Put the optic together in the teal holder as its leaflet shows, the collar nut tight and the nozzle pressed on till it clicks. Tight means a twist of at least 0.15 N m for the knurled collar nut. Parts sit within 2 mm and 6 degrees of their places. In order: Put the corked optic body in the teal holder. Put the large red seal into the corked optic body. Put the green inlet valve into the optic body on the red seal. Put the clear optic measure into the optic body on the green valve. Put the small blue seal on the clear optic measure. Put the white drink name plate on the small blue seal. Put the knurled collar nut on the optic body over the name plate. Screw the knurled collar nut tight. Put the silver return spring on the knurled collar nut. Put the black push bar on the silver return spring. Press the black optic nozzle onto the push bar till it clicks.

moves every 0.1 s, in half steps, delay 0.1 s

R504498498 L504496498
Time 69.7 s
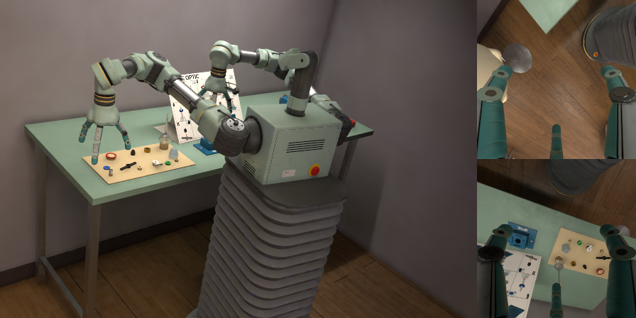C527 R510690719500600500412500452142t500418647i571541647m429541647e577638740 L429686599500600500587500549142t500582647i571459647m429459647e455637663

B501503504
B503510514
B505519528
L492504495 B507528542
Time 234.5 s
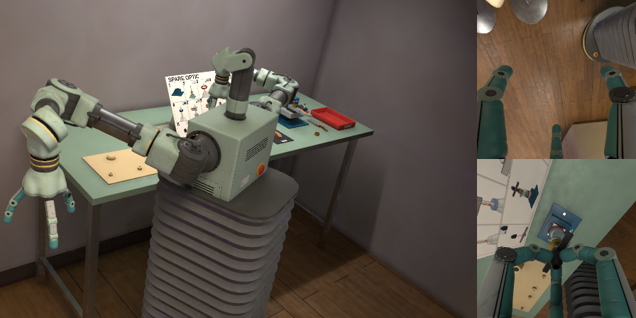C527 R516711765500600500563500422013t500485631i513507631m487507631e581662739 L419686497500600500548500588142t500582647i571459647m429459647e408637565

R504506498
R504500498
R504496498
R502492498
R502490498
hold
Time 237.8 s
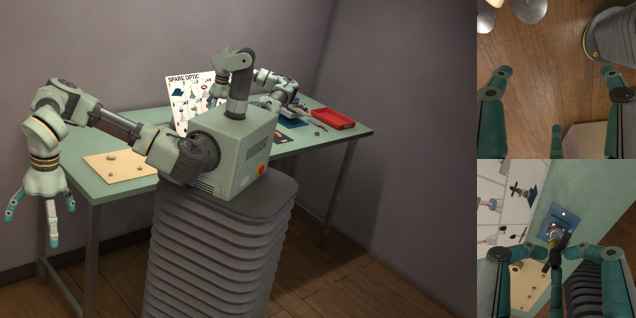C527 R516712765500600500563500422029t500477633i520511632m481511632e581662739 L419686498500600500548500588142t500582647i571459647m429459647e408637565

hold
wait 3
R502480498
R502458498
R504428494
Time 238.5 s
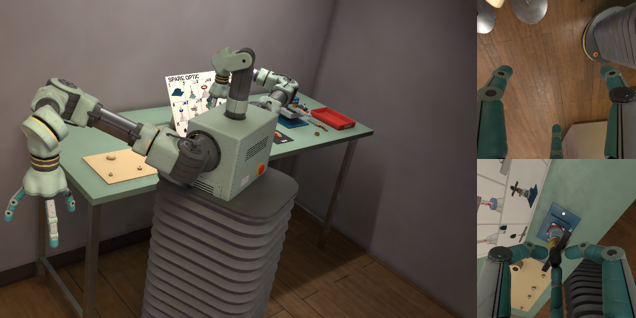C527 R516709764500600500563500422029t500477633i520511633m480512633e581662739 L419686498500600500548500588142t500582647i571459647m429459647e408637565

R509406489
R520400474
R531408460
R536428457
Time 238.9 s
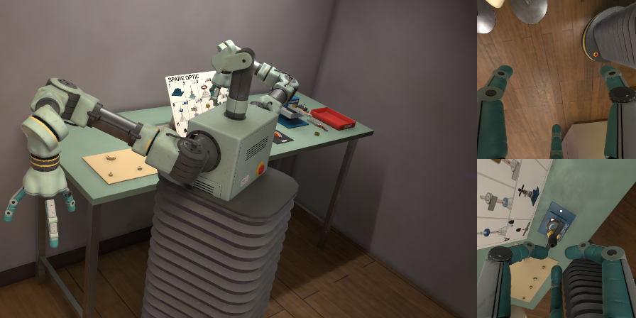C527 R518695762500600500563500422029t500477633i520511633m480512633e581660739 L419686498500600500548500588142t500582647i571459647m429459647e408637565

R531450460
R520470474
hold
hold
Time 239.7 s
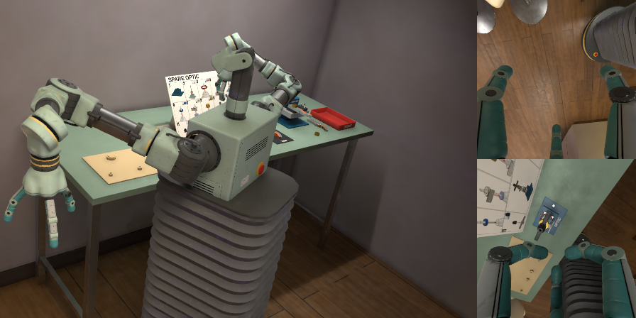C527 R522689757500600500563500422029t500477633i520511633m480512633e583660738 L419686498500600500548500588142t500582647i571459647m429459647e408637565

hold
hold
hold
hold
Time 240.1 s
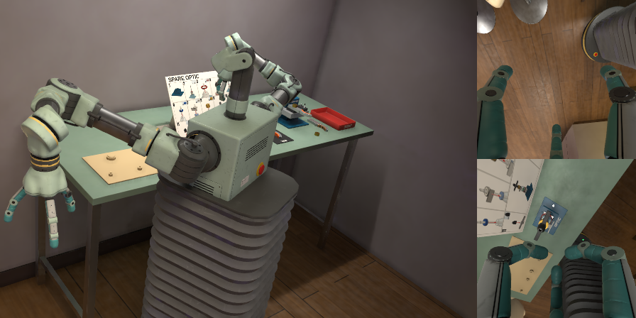C527 R522689757500600500563500422029t500477633i520511633m480512633e583660738 L419686498500600500548500588142t500582647i571459647m429459647e408637565

hold
hold
hold
hold
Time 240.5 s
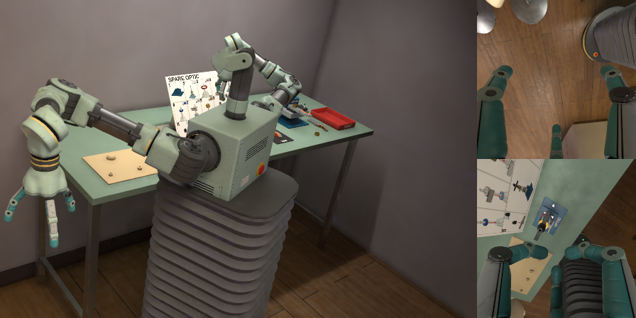C527 R522689757500600500563500422029t500477633i520511633m480512633e583660738 L419686498500600500548500588142t500582647i571459647m429459647e408637565

done
